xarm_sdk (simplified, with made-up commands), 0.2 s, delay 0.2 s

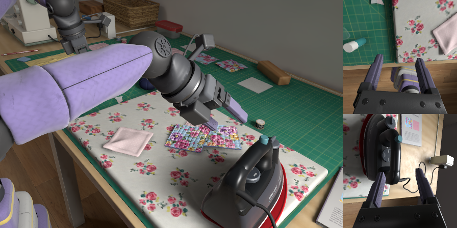R 503 -295 267, 73 -14 -67, 45 -65 61, 51. L 329 169 195, 25 4 -97, 14 -99 0, 54. Camera 260 -617 530, 34 77 -55, 93 -37 5
right.set_servo_cartesian([502.5, -295.0, 267.0, 137.8, -24.4, 55.0])
right.set_gripper_position(631)
left.set_servo_cartesian([329.3, 169.1, 195.5, 179.9, -14.8, 8.3])
left.set_gripper_position(678)

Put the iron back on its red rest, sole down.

finish()
